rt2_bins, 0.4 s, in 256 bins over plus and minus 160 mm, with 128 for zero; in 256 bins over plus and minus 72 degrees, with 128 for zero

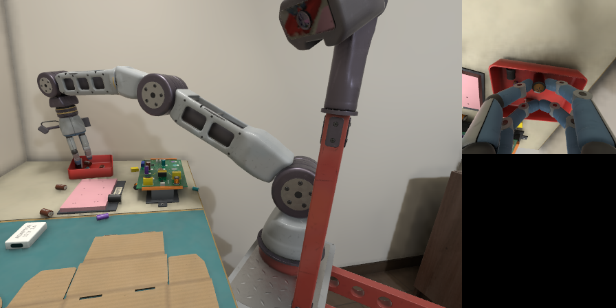R 1045 85 849, -10 -18 -98, 89 -46 -1, 15, tips 19 -15 147, 18 16 146, -18 5 142, -18 -5 142. Base. Camera 224 591 1129, 43 -87 -26, -88 -46 8

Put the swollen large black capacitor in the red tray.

0 128 128 128 128 128 128 220 128 114 134 128 148 137 128 138 133 128 117 133 128 128 128
